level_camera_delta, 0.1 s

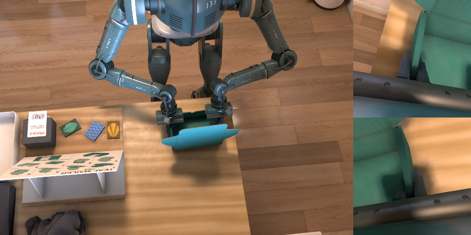R 8 1532 510, 7 83 -56, -99 -1 -15, 9. L 216 1535 540, 7 82 -57, -99 -2 -14, 9. Base. Camera 2323, 2 93 36, 100 -2 0

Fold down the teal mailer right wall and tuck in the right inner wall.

R497497497499500497491 L507504501502500498491 B500500500
